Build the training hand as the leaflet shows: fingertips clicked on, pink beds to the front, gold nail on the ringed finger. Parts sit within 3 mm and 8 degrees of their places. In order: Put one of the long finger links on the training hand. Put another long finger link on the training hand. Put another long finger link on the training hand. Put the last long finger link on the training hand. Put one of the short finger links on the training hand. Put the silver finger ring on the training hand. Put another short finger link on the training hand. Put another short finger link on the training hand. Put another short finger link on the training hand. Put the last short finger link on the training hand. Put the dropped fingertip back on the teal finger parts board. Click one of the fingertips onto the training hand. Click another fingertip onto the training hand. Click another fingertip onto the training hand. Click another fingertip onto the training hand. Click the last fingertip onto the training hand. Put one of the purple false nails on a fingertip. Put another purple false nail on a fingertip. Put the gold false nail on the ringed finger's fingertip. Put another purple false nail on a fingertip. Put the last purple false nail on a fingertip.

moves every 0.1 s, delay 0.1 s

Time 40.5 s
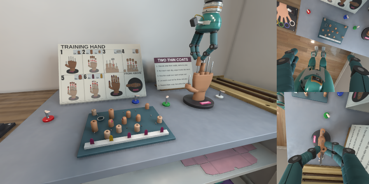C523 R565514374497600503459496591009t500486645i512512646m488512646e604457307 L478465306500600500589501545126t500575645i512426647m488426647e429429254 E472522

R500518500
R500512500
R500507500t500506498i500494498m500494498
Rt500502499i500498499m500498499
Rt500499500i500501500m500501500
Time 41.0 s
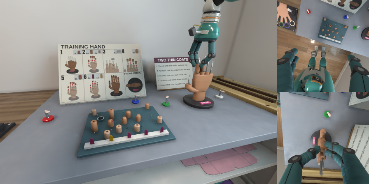C523 R565520374497600503459496591009t500486645i512512646m488512646e604460307 L478465306500600500589501545126t500575645i512426647m488426647e429429254 E472522

Rt500498500i500502500m500502500
Rt500497500i500503500m500503500
Rt500497500i500503500m500503500
hold
Rt500499500i500503500m500504500
Rm500503500
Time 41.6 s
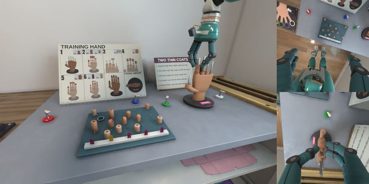C523 R565520374497600503459496591017t500482645i512516646m488515647e604460307 L478465306500600500589501545126t500575645i512426647m488426647e429429254 E472522

Rt500499500
Ri500501500
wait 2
R500497500
R500493500
R499483500
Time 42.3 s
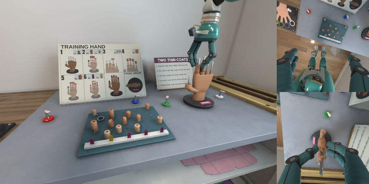C523 R565520374497600503459496591021t500481645i512518647m488518647e604460307 L478465306500600500589501545126t500575645i512426647m488426647e429429254 E472522

R495475498
R485471494500501500500e495488501
R473474489499502500500
R458482484499503499500
R447494480499503499500
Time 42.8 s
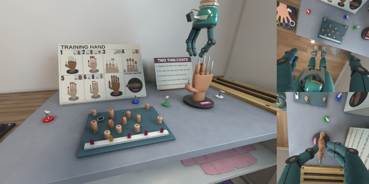C523 R559508372496600503461495592021t500481645i512518647m488518647e602455308 L478465306499600500589501545126t500575645i512426647m488426647e429429253 E472522

R443504478499504499500
R442513477499504500500
R440525477499504500500
R440533477499504500500e467513515
R440539477499504500500
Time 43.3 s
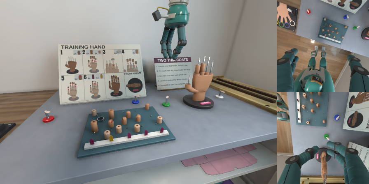C523 R528512361498600502467497594021t500481645i512518647m488518647e589459315 L478465306499600500589501545126t500575645i512426647m488426647e429429253 E472522

R440539477499504500500
R440539478500504500500
R441540478500504500500
R443541478499504500500
R448539480499503500500
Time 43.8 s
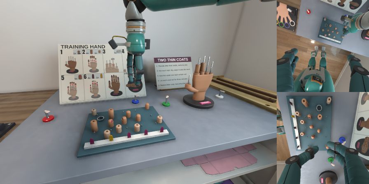C523 R495533349499600501474499597021t500481645i512518647m488518647e566469321 L478465306499600500589501545126t500575645i512426647m488426647e429429254 E472522

R460534485500502500500
R474527490500502500500
R487517495
R495509498
hold
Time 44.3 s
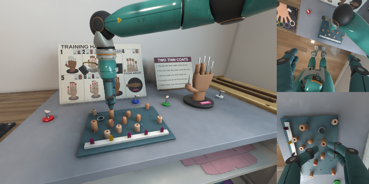C523 R477548342500600500478500598021t500481645i512518647m488518647e548479320 L478465306499600500589501545126t500575645i512426647m488426647e429429254 E472522

hold
hold
R501505501
R501510501
R501512501
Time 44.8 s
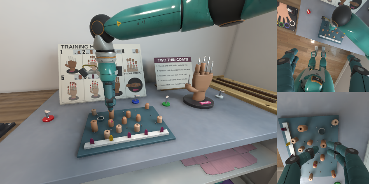C523 R477551342500600500478500598021t500481645i512518647m488518647e548480320 L478465306500600500589501545126t500575645i512426647m488426647e429429254 E472522

R500511500t500503500i500496500m500496500
R500508500t500504500i500495500m500495500
R499504500m500495500
Rt500504501i500495500m500495500
R500501500t500504500i500495500m500495500
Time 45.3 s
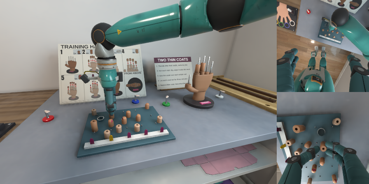C523 R477555342500600500478500598013t500484645i512514647m488514647e547482320 L478465306500600500589501545126t500575645i512426647m488426647e429429254 E472522

Rt500499500i500499500m500495500
Rt500503499i500498499m500498499
Rt500507497i500495498m500496498
R501498500t500511496i500493497m500495497
R503494501t500508497i500494498
R511484504
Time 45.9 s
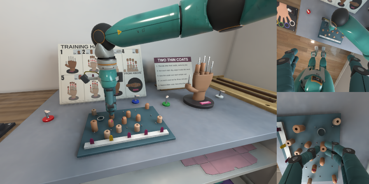C523 R477555342500600500478500598009t500486645i512512647m488511647e547482320 L478465306500600500589501545126t500575645i512426647m488426647e429429254 E472522

R522473508500501500500m500494498
R538463514501502500500t500508497
R550458518501502500500
R558455520500503500500i500493497
R559455521500503500500t500509496i500492497m500493497
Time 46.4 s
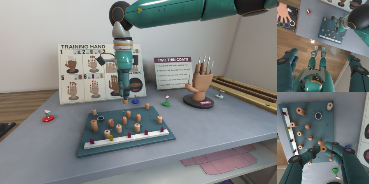C523 R492540347500600502480498598009t500486645i512512647m488512647e563473321 L478465306500600500589500545126t500575645i512426647m488426647e429429254 E472522

R560454522t500510496i500491497m500492497
R561454522500502499500
R561454522501503499500e538473485
R560454522501503500500
R560457521500502500500
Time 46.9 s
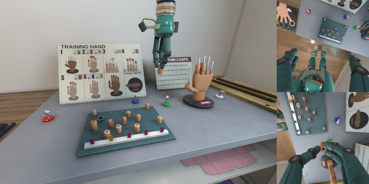C523 R525515359500600503485497599009t500486645i512512647m488511646e588459316 L478465306500600500589501545126t500575645i512426647m488426647e429429254 E472522

R561462521500502499500
R560470522501503499500
R560481523501503500500
R557494521501503500500
R551503519
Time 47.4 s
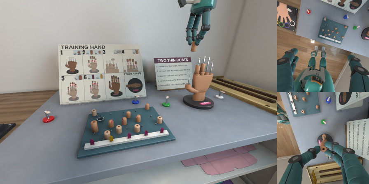C522 R557498372499600504489496599009t500486645i512512647m488511646e600453310 L477466308500600500589501546126t500575645i512426647m488426647e429430255 E472522

R539509515501501499500
R526512510501501499500
R512510505
R504507502
R500503500
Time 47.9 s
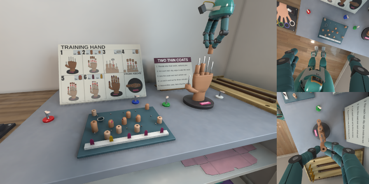C522 R575502379500600505491495600009t500486645i512512647m488511646e604454308 L477466308500600500589501546126t500575645i512426647m488426647e429430254 E472522

hold
hold
hold
hold
R500502501499501502500
R501503502498501503500
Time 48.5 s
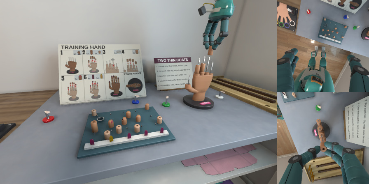C522 R575503379500600505492495600009t500486645i512512647m488511646e604455308 L477466308500600500589501546126t500575645i512426647m488426647e429430254 E472522

R501505501
R500507500
R499510500
R500513500
R500516500
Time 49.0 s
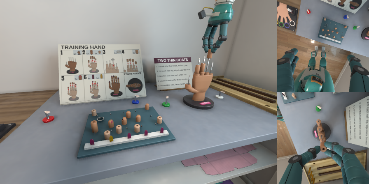C522 R575507380498600503492497600009t500486645i512512647m488511646e604456308 L477466308500600500589501546126t500575645i512426647m488426647e429430255 E472522

R500517500
R500518501
R500518500
R500518500e501502500
R500517500
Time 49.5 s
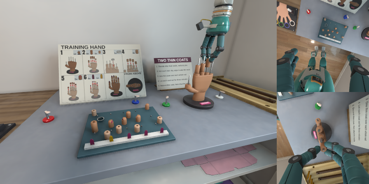C522 R575516380498600503492497600009t500486645i512512647m488511646e605459308 L477466308500600500589501546126t500575645i512426647m488426647e429430254 E472522

R500512500
R500507500t500507497i500493497m500494498
Rt500502499i500498499m500498499
Rt500499500i500501500m500501500
Rt500498500i500502500m500502500
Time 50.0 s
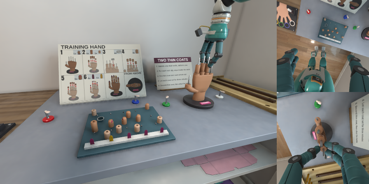C523 R577520377498600503493497600010t500485645i512512647m488512647e606459306 L478465306500600500589501545126t500575645i512426647m488426647e429429253 E472522

Rt500497500i500503500m500503500
Rt500496500i500504500m500504500
hold
Rt500499500i500503500m500504500
hold
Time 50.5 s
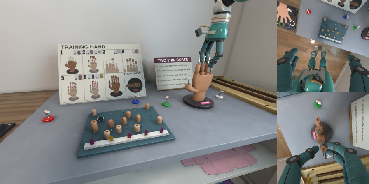C523 R577520377498600503493497600019t500481645i512517647m488516647e606459306 L478465306500600500589501545126t500575645i512426647m488426647e429429253 E472522

hold
hold
R500497500
R500493500t500499500
R499484500
R496474498
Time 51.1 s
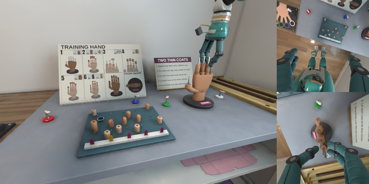C523 R577519377498600503493497600021t500481645i512518647m488518647e606458306 L478465306500600500589501545126t500575645i512426647m488426647e429429253 E472522

R486467493500499500500
R475467487
R462474480500499500500
R451482475499498500500
R445491472499498499500
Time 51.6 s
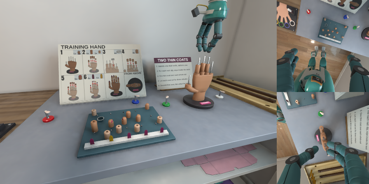C523 R566503372497600504492496600021t500480645i512518647m488518647e605454306 L478465306499600500589501545126t500575645i512426647m488426647e429429254 E472522

R444498472499498499500
R443500472499497500500e481498511
R443501472
R442506471499498500500
R443513471499498500500
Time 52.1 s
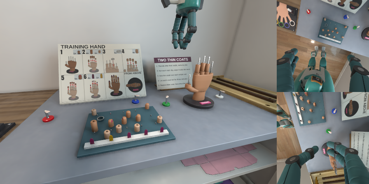C523 R535501357498600503488497599021t500480645i512518647m488518647e596453311 L478465306499600500589501545126t500575645i512426647m488426647e429429254 E472522

R443525472499497500500
R443535472
R443542472499498500500
R443545472499497500500e455520511
R443546472
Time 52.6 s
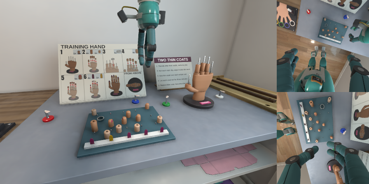C523 R504516342499600501484499599021t500480645i512518647m488518647e576460319 L478465306499600500589501545126t500575645i512426647m488426647e429429254 E472522

R443545472500498500500
R445546473500498500500
R449544475500498500500
R460538480500498501500
R473531487
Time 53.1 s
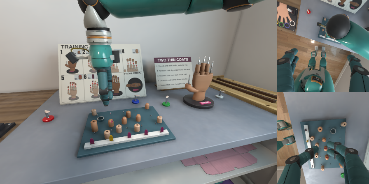C523 R474540328500600500480500598021t500480645i512518647m488518647e548474321 L478465306499600500589501545126t500575645i512426647m488426647e429429254 E472522

R486519494
R495510497
R499503500500500500500
R500501500
hold
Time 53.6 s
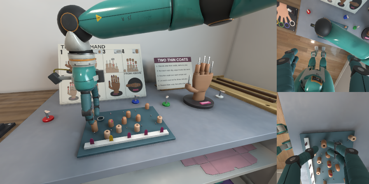C523 R467550324500600500479500598021t500480645i512518647m488518647e541480319 L478465306499600500589501545126t500575645i512426647m488426647e429429254 E472522

hold
hold
R501505501
R502510502
R501511501
R500510500t500504500i500495500m500496500
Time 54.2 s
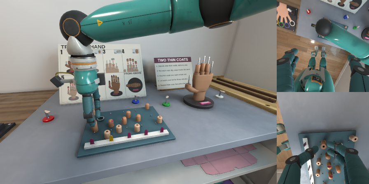C523 R467553324500600500478500598021t500480645i512518647m488518647e541481319 L478465306500600500589501545126t500575645i512426647m488426647e429429254 E472522

R500507500i500494500m500495500
R500505500t500504500i500494500m500495500
Rt500504500i500494500m500495500
Rt500504500i500494500m500495500
Rt500501500i500498499m500499500
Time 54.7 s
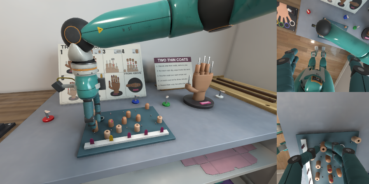C523 R467555324500600500478500598011t500484646i512512647m488513647e540482318 L478465306500600500589501545126t500575645i512426647m488426647e429429254 E472522

Rt500504498i500496498m500497498
R501500500t500508496i500493496m500494497
R501498500t500511495i500491496m500492496
R501495501
R504487502m500493498
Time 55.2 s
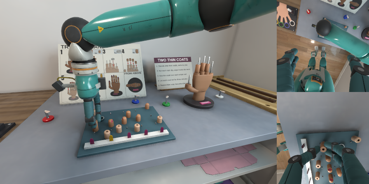C523 R467555324500600500478500598009t500486645i512511646m488512646e541482318 L478465306500600500589501545126t500575645i512426647m488426647e429429254 E472522

R510479505500499500500
R522471512t500508497i500493497m500495498
R536466520501499500500m500494498
R547464525501498500500
R552464528i500492497
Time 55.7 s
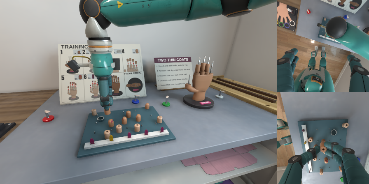C523 R479541331499600501477499597009t500486645i512511646m488512646e551475321 L478465306500600500589500545126t500575645i512426647m488426647e429429254 E472522

R555464530500498500500t500510496i500491497m500493497
R555464530500498500500
R556464530501498499500
R556465530501498499500
R556469530501498500500t500508497i500493497m500494498
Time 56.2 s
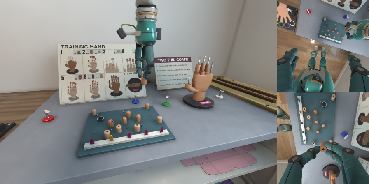C523 R509521347499600503473497596009t500486645i512511647m488512646e577463319 L478465306500600500589500545126t500575645i512426647m488426647e429429254 E472522

R555475530500498500500t500506498i500494498m500496499e533484486
R555484530500498499500
R554493530501498500500
R553503530501498500500m500495498
R551507529501498500500
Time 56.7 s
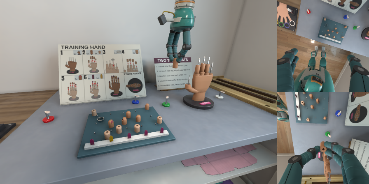C522 R538513365498600503469496595009t500485645i512511647m488512647e595458314 L477466308500600500589501546126t500575645i512426647m488426647e429430255 E472522

R542514523
R531518517501499499500
R518515510
R507509504
R502504501
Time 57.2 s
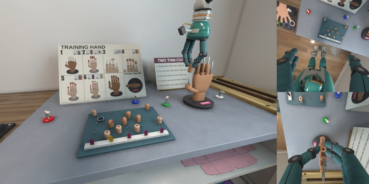C523 R557519372499600504468496595009t500485645i512511647m488512646e601459309 L478465306500600500589501545126t500575645i512426647m488426647e429429253 E472522

hold
hold
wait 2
R499502501498499500500
R498503501496499500500
R499505501
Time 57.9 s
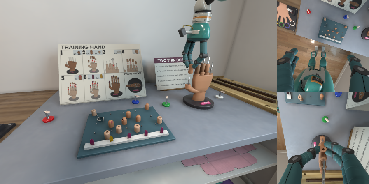C523 R557520372499600503467497594009t500485645i512511647m488512646e601460309 L478465306500600500589501545126t500575645i512426647m488426647e429429253 E472522

R500506501
R500509500
R500512500
R500514500
R500515500
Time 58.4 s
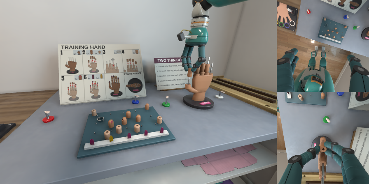C523 R557525372499600501467499594009t500485645i512511647m488512646e599462310 L478465306500600500589501545126t500575645i512426647m488426647e429429253 E472522

R500516500
R500515500
R499510500
R499506500t500505498i500495498m500497499
Rt500502499i500498499m500499499
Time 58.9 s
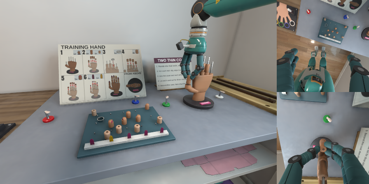C523 R557532372499600501467499594009t500485645i512511647m488512646e599465311 L478465306500600500589501545126t500575645i512426647m488426647e429429253 E472522

R500501500t500499500i500501500m500501500
Rt500498500i500502500m500502500
Rt500497500i500504500m500503500
Rt500496500i500504500m500504500
Rt500497500i500504500m500504500
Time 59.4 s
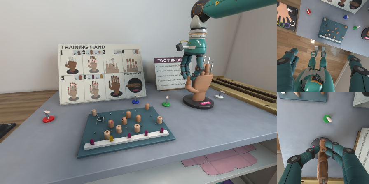C523 R557533372499600501467499594014t500483645i512513647m488514646e599465311 L478465306500600500589501545126t500575645i512426647m488426647e429429253 E472522

Rt500499500i500504500
hold
Rm500501500
hold
hold
R500497500
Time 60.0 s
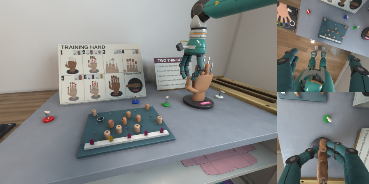C523 R557533372499600501467499594021t500480645i512519647m488518646e599465311 L478465306500600500589501545126t500575645i512426647m488426647e429429253 E472522

R499492500
R497484497
R493480492499501500500e502487497
R485483483e503488497
R476491474500502500500
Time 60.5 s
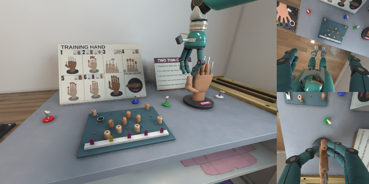C523 R554526370499600501468499595021t500481645i512519647m488518647e600462310 L478465306499600500589501545126t500575645i512426647m488426647e429429253 E472522

R468502465500503500500
R463510461500504500500
R461524459499504500500
R460535459499504500500
R461542459499504500500
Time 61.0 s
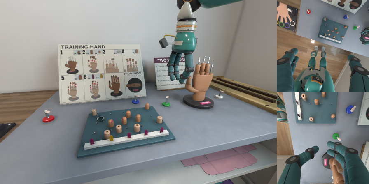C523 R536532350499600501473499596021t500481645i512519647m488518647e600462310 L478465306500600500589501545126t500575645i512426647m488426647e429429254 E472522

R464543463499503500500
R472539471499502500500e481518509
R481531480500502500500
R490519489
R497511495
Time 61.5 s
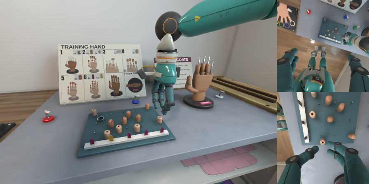C523 R520551335500600500478500598021t500481645i512519647m488518647e590472315 L478465306499600500589501545126t500575645i512426647m488426647e429429253 E472522

hold
hold
hold
hold
R500501502
R500502503
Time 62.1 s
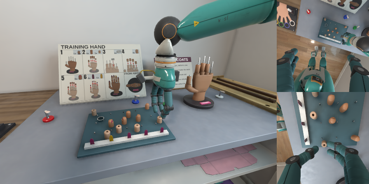C523 R520553334500600500478500598021t500481645i512519647m488518646e590473315 L478465306500600500589501545126t500575645i512426647m488426647e429429254 E472522

R500506502
R500510501
R500512501
R500511500t500504500i500495499m500496500
R500508500i500494499m500495500
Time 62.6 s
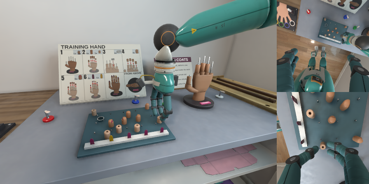C523 R520557335500600500478500598021t500481645i512519647m488518646e589475316 L478465306500600500589501545126t500575645i512426647m488426647e429429254 E472522

R500505500t500504500i500494500
Rt500504500i500495500m500495500
Rt500504500i500495500m500495500
Rt500499500i500499500m500495500
Rt500501500i500499500m500499500
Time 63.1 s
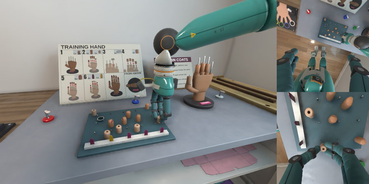C523 R520559335500600500478500598010t500486646i512512647m488512647e588477316 L478465306500600500589501545126t500575645i512426647m488426647e429429254 E472522

Rt500505498i500496498m500497498
R501498500t500510496i500493497m500495497
R502494501t500509497i500494498m500496498
R507484505500501500500i500494498m500496499
R513474510500502500500m500496499
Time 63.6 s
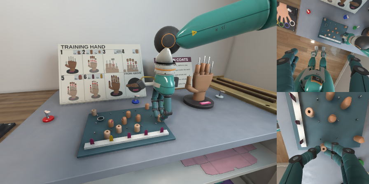C523 R521557335500600500478500598007t500487645i512512647m488510646e589476315 L478465306500600500589501545126t500575645i512426647m488426647e429429254 E472522

R523464516500504500500i500492497
R531458521501505500500t500507497m500495498
R535455524501505500500
R537453526500505500500
R537454526500505500500t500508497
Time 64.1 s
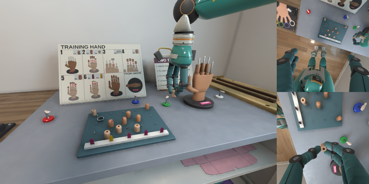C523 R535536346500600502486498599007t500487645i512512647m488510646e599465311 L478465306500600500589501545126t500575645i512426647m488426647e429429254 E472522

R537454526501506500500
R537455526501506500500i500491497m500495498
R538454527501506500500
R537456526501505499500t500509496i500491496m500494498
R537457526501505499500
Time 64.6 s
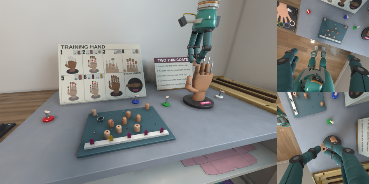C523 R556511360499600503497497600007t500487645i512512647m488510646e607455304 L478465306500600500589501545126t500575645i512426647m488426647e429429254 E472522

R537466526501506500500
R537477526501506500500i500491496e497494501
R535497525501505499500e496498503
R531515523501504499500
R524526518501504499500
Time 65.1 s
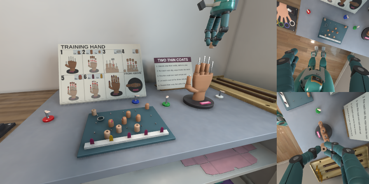C523 R576500374500600504506496600006t500487645i512511646m488510646e607451304 L478465306500600500589501545126t500575645i512426647m488426647e429429254 E472522

R516527512
R508520506
R503511502500501500500
R500504501
hold
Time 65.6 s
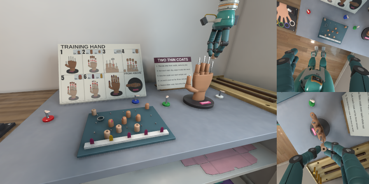C523 R582510378501600504510496599006t500487645i512511646m488510646e606455305 L478465306500600500589501545126t500575645i512426647m488426647e429429254 E472522

hold
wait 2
R501502500
R502504501500500501500
R501506501
R500507501
